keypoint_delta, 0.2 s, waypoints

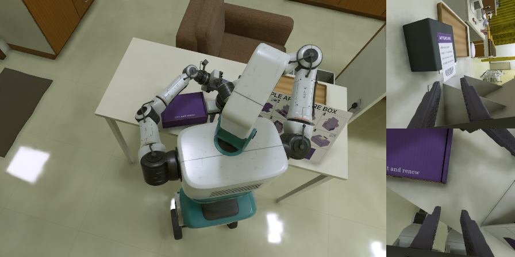R 160 1027 555, -2 100 10, 98 0 17, 39. L 267 1055 732, 91 41 -10, 41 -91 -4, 39. Base. Camera 1165, 4 90 44, 100 -5 0

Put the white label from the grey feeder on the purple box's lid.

L533522495 B500500500
